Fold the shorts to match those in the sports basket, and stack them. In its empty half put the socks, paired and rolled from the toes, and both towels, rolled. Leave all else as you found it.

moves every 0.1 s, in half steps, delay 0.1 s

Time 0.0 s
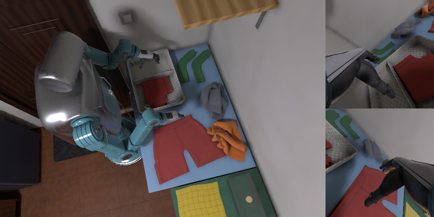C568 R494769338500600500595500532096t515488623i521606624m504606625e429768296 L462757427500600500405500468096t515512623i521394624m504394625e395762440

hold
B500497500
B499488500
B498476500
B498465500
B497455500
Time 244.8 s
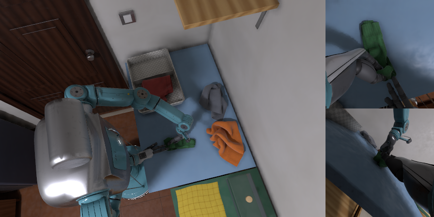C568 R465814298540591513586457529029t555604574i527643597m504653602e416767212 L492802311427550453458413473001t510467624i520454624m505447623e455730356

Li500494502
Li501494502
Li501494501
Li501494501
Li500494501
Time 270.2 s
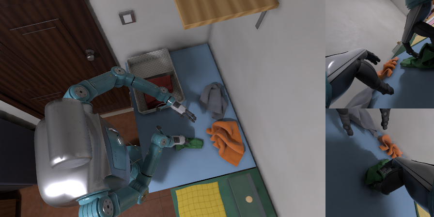C568 R504805313500600500599500511025t516534621i521569624m505580624e450765243 L519790348552577462438564546090t515506624i521401626m504401625e418740396

R498502499
Rt499496502
Rt500497501
R500500500t500497501i500501501m499500501
Rm499499501
hold
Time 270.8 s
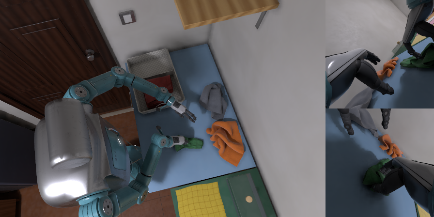C568 R503806313500600500599500511032t515527624i521571626m504577625e449765243 L519790348552577462438564546090t515506624i521401626m504401625e418740396

Rm500499500
hold
R500500500501500503500t500507499i500495499m500497499
R500498500500500506500t501518495i500488497m500493498
R502496501498500512500t503528490i499481494m500489497e518494504
R502496501498502518500t503527489i499482494m501489498e532488504
R503496499500502521500t501513495i500491497m500495499
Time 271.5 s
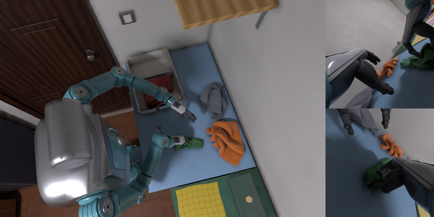C568 R503805313496600500599504511009t516541620i521561623m504570623e451765244 L519790348552577462438564546090t515506624i521401626m504401625e418740396

R504494499500500521500t501505499i500494499m500499501
R502494501497500522500t500503500i500495499e528486511
R501494503497502522500t500500501i500497500m500501501e537482508
R504496501498502520500t500499501i500498500
R503496499500502521500t500498501i500499500
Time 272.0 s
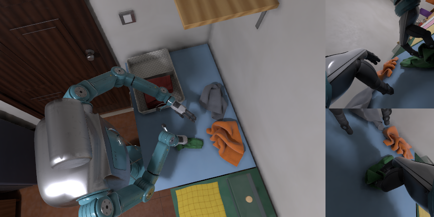C568 R503804313476597498597524509008t516541622i521561624m504567624e459761246 L519790348552577462438564546090t515506624i521401626m504401625e418740396

R500496500500500521500t500495502i500501501m500501501e524484510
R500496500497500522500t499494502i500502501m500502501e532478506
R503498499497502522500m500501501
R503498499498502520500t500498500e527480509
R499498502500500521500e530480503
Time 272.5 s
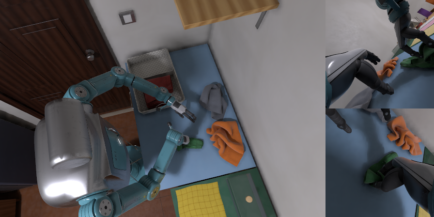C568 R502803313456590497589544507017t515534624i521563625m504569625e466756249 L519790348552577462438564546090t515506624i521401626m504401625e418740396

R502498501500502521500
R501500498500502521500e522480509
R500500500500502521500e525476506
R498500499500502521500
R498500499500500521500e522480511
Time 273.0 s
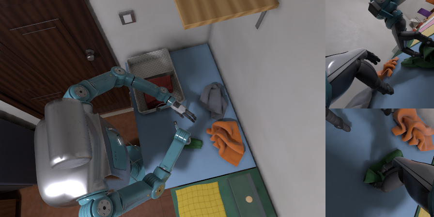C568 R502802313440580497580560506017t515534624i521563625m504569625e473750251 L519790348552577462438564546090t515506624i521401626m504401625e418740396

R497498501500500521500e524476510
R498500499498502520500
R496500499500502521500e524476512
R496500501500502521500
R496502499500502521500e522470516
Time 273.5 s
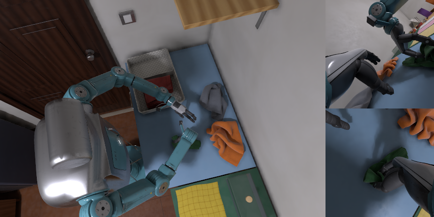C568 R500802313426567496567574504017t515534624i521563625m504569625e478744254 L519790348552577462438564546090t515506624i521401626m504401625e418740396

R494502500499502523500
R496502499498502518500e517470520
R497502501500500515500
R500500500499500508500
hold
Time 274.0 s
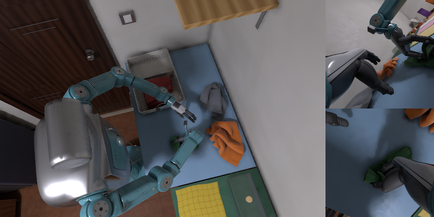C568 R499802313416553496553584503017t515534624i521563625m504568625e481737259 L519790348552577462438564546090t515506624i521401626m504401625e418740396

hold
hold
R501500498
R501498498t500497501i500502500m500502500
R499496497t500490501i500507500m500504500e510496495
R498496499t500486500i500510500m500506500e512494495
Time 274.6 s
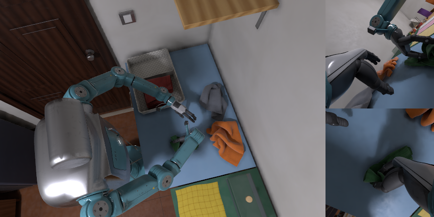C568 R499801313415553497553585503019t515533624i521564625m504569625e482737259 L519790348552577462438564546090t515506624i521401626m504401625e418740396

Ri500509500m500505500e507496498
R502498501500500500500m500505500
Rt500497500
R500500500
Rm500503500
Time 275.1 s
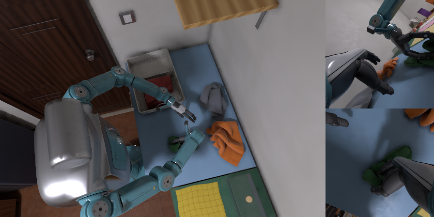C568 R499801313415553496553585502039t515520624i521574625m504574625e483736258 L519790348552577462438564546090t515506624i521401626m504401625e418740396

hold
hold
Rm500502501
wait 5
R512498502500500494500t500498500i500502500m501504500
R527492502500500487500t500493500i500507500m501510500e513488494
R534486505500498479500t500487500i500513500m501517500e518488485
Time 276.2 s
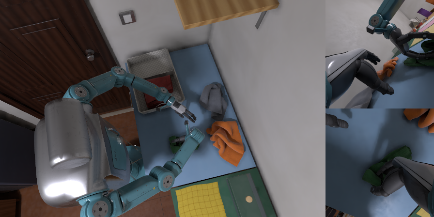C568 R501800313417556496556583502042t515518624i521575625m504576625e483736258 L519790348552577462438564546090t515506624i521401626m504401625e418740396

R538480506502498473500t500485500i500515500m500522499
R531474508503496472500m500515499
R525470508502494469500m499503500
R516468509502494469500m499496500
R512466508503494470500t500499500
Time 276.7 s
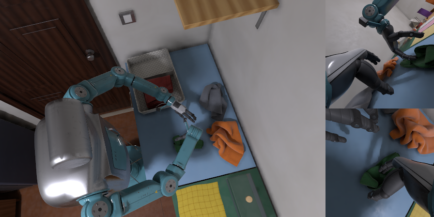C568 R510794315436577494576564506076t515502624i521591625m504595625e487734251 L519790348552577462438564546090t515506624i521401626m504401625e418740396

R504472506503494470500m500497500
R499476504503492472500
R491480503503492472500
R488482505505492470500
R482484505505492470500
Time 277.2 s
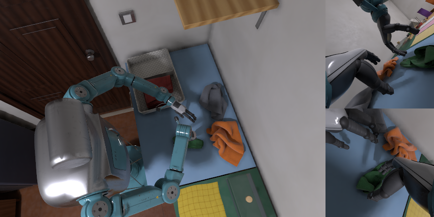C568 R510789316457590494589543513075t515502624i521591625m504592625e488735246 L519790348552577462438564546090t515506624i521401626m504401625e418740396

R477486505505494470500
R471488505505494472500
R467490504505492472500
R461490504505492470500
R459492504505492472500
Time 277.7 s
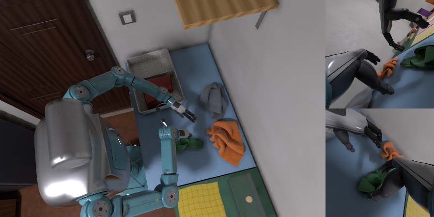C568 R503785318487599498597514522075t515502624i521591625m504592625e487739240 L519790348552577462438564546090t515506624i521401626m504401625e418740396

R463496503504494476500e496506499
R470500503501496484500
R485500501501498492500
R494500500
R500500500500500500500
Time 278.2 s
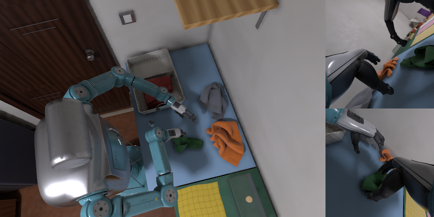C568 R498785318500600500597500525075t515502624i521591625m504592625e486741240 L519790348552577462438564546090t515506624i521401626m504401625e418740396

R500500500
hold
R509500499500502500500t500506500i500495500m500494500
R526500498500506500500t500511500i500489500m500489500
R548502494500510500500t500512500i500488500m500488500
R565506494500512500500t500511500i500488500m500488500
R574510492500514500500t500510500i500489500m500489500
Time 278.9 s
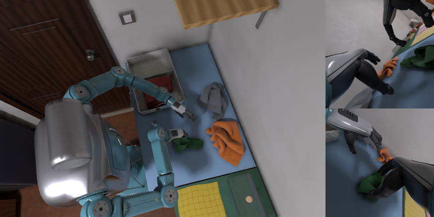C568 R504785317500600499598500520053t515512624i521580626m504581625e487740239 L519790348552577462438564546090t515506624i521401626m504401625e418740396

R573512490500516500500t500509500i500495500m500495500
R567514488503516499500t500502500i500496500m500496500e508488502
R561518488503516499500t500503500
R559526487501516498500i500497500
R555538486500514500500t501508499i500494499m500497500
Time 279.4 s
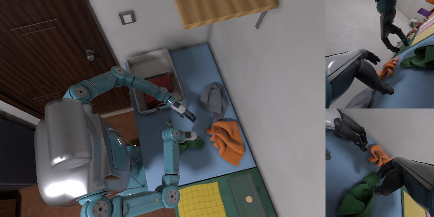C568 R521788315500600500600500507037t515520624i521572626m504572625e488737240 L519790348552577463438564546090t515506624i521401626m504401625e418740396

R547548486500512500500t500501500i500499500m500499500
R530558491501508498500i500501500
R514558496501506498500m500501500
R503550499i500502500
R500532500
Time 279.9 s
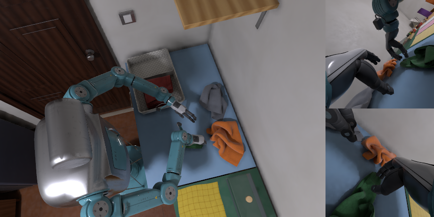C568 R531802312499600500600501497033t515523624i521571625m504571625e485741244 L519790348552577463438564546090t515506624i521401626m504401625e418740396

R500516500
hold
hold
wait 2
R500502500
R500504500
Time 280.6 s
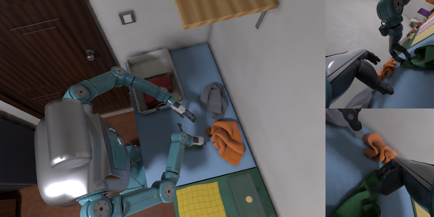C568 R531806313500600500600500497034t515522624i521571625m504571625e484741244 L519790348552577462438564546090t515506624i521401626m504401625e418740396

R500506500
R500506500
R498506499
hold
hold
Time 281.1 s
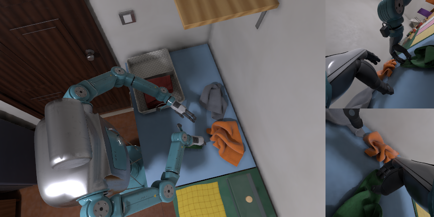C568 R531807312500600500600500497034t515522624i521571625m504571625e484742245 L519790348552577462438564546090t515506624i521401626m504401625e418740396

hold
Rt500506500i500495500m500495500
R500504500
Rm500495500
R500504500t500505500i500495500m500495500
Rt500505500i500495500m500495500
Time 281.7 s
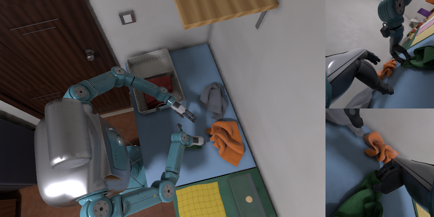C568 R531807312500600500600500497024t515528625i521567625m504566625e484742245 L519790348552577462438564546090t515506624i521401626m504401625e418740396

R498506499i500495500m500495500
R498506499t500505500i500495500m500495500
Rt500505500i500495500m500495500
Rt500505500i500495500m500495500
Rt500506500i500494500m500495500
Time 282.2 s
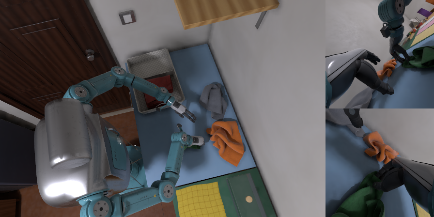C568 R531807312500600500600500497011t515534625i521560626m504559625e484742245 L519790348552577462438564546090t515506624i521401626m504401625e418740396

R498504499t500506500i500494500m500495500
Rt500507500i500494500m500495500
Rt500509499i500493499m500494499
Rt500510499i500492499m500494500
Rt500505498i500497499m500493499
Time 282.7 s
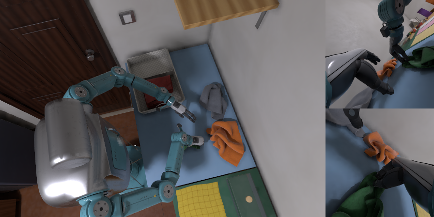C568 R531807312500600500600500497002t515537626i522555627m504553626e484742245 L519790348552577462438564546090t515506624i521401626m504401625e418740396

Rt500506498i499496499m500495499
Rt501517494i499489496m500494496
Rt502528490i498483493m501492495
R498504499t503534486i498478491m501490494
hold
Rt503533486
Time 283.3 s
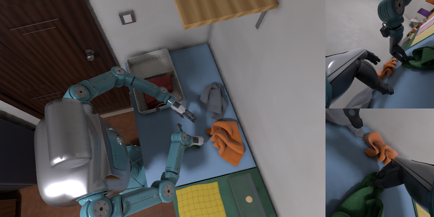C568 R531807313500600500600500497000t515538626i520554627m504552626e484742245 L519790348552577462438564546090t515506624i521401626m504401625e418740396

Ri499479490
R501506498
hold
hold
hold
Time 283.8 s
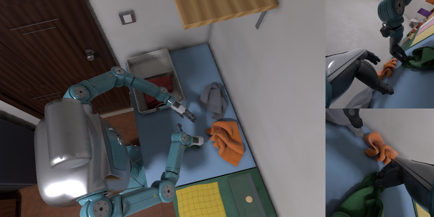C568 R531807312500600500600500497000t515538626i521553626m504551626e484742245 L519790348552577462438564546090t515506624i521401626m504401625e418740396

R498504499i498479491
hold
hold
hold
R501506498
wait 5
R498484499
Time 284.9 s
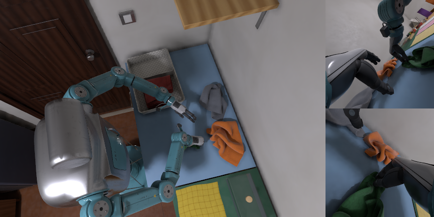C568 R531807313500600500600500497000t515538626i520553626m504551626e484742245 L519790348552577462438564546090t515506624i521401626m504401625e418740396

R496466499
R496440499
R492422498
R488414498500498500500
R486414498497496501500e524470485
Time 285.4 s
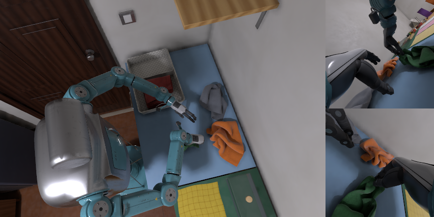C568 R529791312500600500600500498000t515538626i520553626m504551626e487739240 L519790348552577462438564546090t515506624i521401626m504401625e418740396

R479414500497490501500e524468485
R473416500500486500500e521472481
R469416498500484500500
R471416499499484502500
R478418503499482502500
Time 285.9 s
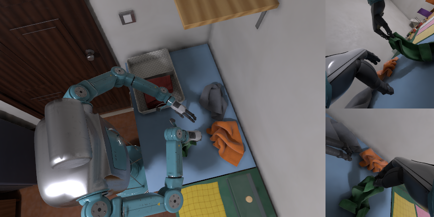C568 R522768312500600500600500510000t515538626i520553626m504551626e493731236 L519790348552577462438564546090t515506624i521401626m504401625e418740396

R490418505500482500500
R504418508500484500500
R515418511497484501500e520450509
R527418515497484501500e521444513
R535420515500484500500
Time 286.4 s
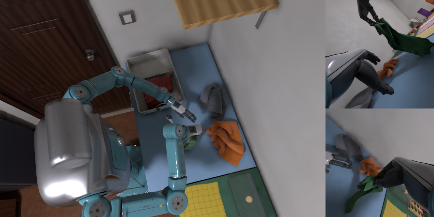C568 R523749313500600499597500524000t515538626i520553626m504551626e496723237 L519790348552577462438564546090t515506624i521401626m504401625e418740396

R534436513502488501500
R528452511500490500500
R517476507
hold
R500500500
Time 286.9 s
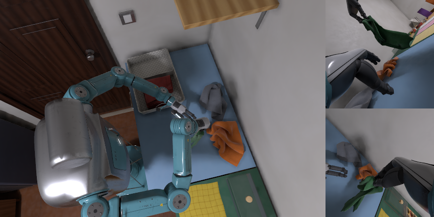C568 R530736316500600499595500532000t515538626i520553626m504551626e499713240 L519790348552577462438564546090t515506624i521401626m504401625e418740396

hold
hold
hold
hold
hold
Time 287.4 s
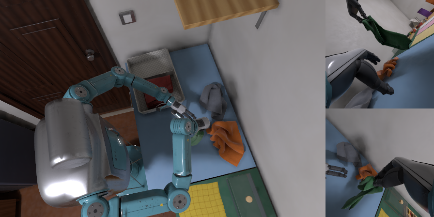C568 R530736316500600499595500532000t515538626i520553626m504551626e499714240 L519790348552577462438564546090t515506624i521401626m504401625e418740396

hold
hold
hold
hold
hold
